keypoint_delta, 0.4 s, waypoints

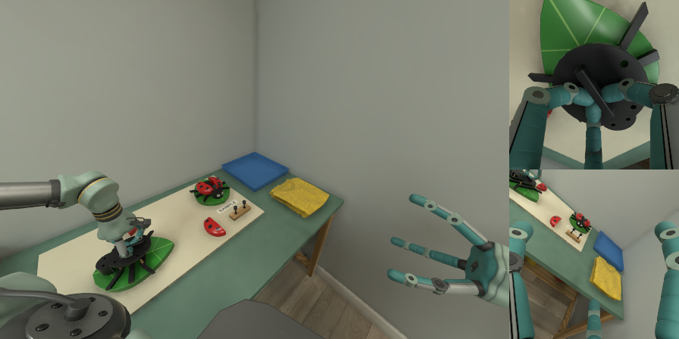R 294 292 211, -75 12 65, 63 -18 76, 142, tips 0 -82 147, 71 41 147, -71 41 147. L -399 503 333, 0 100 1, 48 1 -88, 6, tips 0 17 132, 6 -5 133, -6 -5 132. Base. Camera 585, 0 53 85, 100 0 0

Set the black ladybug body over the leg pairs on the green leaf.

R500500500500500500500500500 L504515498487500513493499502t500495497i496503496m505504497 B500500500
